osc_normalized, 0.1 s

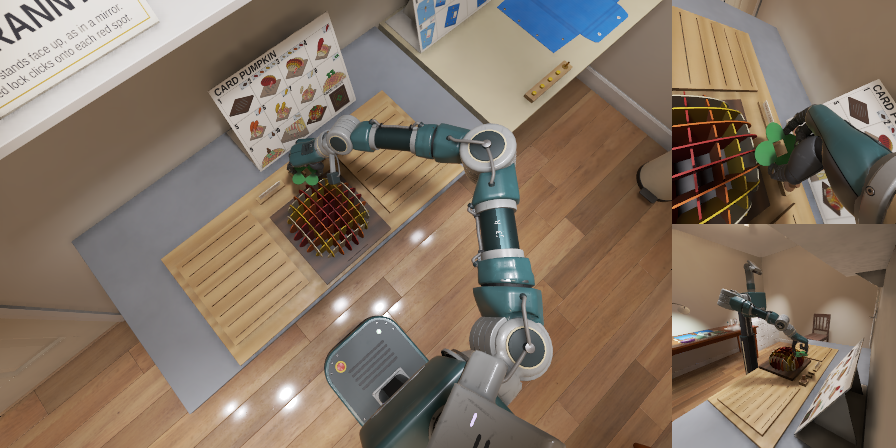R 648 -183 144, 0 0 -100, 70 71 0, 35, tips 15 12 124, 15 79 126, 6 44 65, -10 42 58, -22 41 52. Base. Camera 274 37 1082, 20 -19 -96, -65 -76 1

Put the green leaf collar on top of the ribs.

[-0.125, 0.021, 0.051, 0.009, 0.001, 0.011, 0.60, 0.000, 0.000, 0.000, 0.000, 0.000, 0.000, 0.000, 0.000, 0.000, 0.000, 0.000, 0.000, 0.000, 0.000, 0.000, 0.000, 0.000, 0.000]
